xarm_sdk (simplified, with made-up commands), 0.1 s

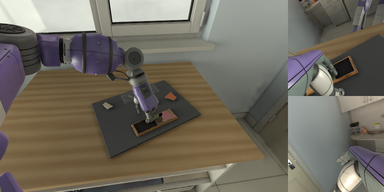R 353 -408 436, 74 -30 -60, -38 -92 0, 96, tips 15 -12 123, 21 106 124, 4 106 125, -13 107 122. L 466 252 33, 7 12 -99, 30 95 14, 21, tips 15 -22 124, 15 -73 125, 6 -43 74, -10 -40 66. Base. Head 35 42. Camera 182 48 453, 61 43 -67, 58 -82 0
right.set_servo_cartesian([353.4, -408.3, 435.9, -179.9, -53.0, -22.5])
right.set_gripper_position(850)
right.move_thumb(14.9, -12.0, 123.1)
right.move_index(21.1, 105.6, 124.2)
right.move_middle(3.9, 106.3, 125.3)
right.move_ring(-12.5, 106.7, 121.6)
left.set_servo_cartesian([466.3, 252.2, 33.3, 172.1, 2.0, 162.3])
left.set_gripper_position(188)
left.move_thumb(15.2, -21.9, 123.9)
left.move_index(15.4, -73.0, 125.0)
left.move_middle(5.9, -43.2, 73.5)
left.move_ring(-9.8, -40.1, 65.8)
base.move(0.0, 0.0, 0.0)
head.move(35.2, 42.1)

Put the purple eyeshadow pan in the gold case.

right.set_servo_cartesian([353.5, -408.4, 435.9, -179.9, -53.0, -22.5])
left.set_servo_cartesian([478.9, 246.2, 33.3, 172.0, 1.9, 162.3])
left.set_gripper_position(179)
left.move_thumb(15.2, -22.0, 123.9)
left.move_index(15.4, -71.9, 125.0)
left.move_middle(5.8, -43.6, 73.6)
left.move_ring(-9.8, -40.2, 65.7)
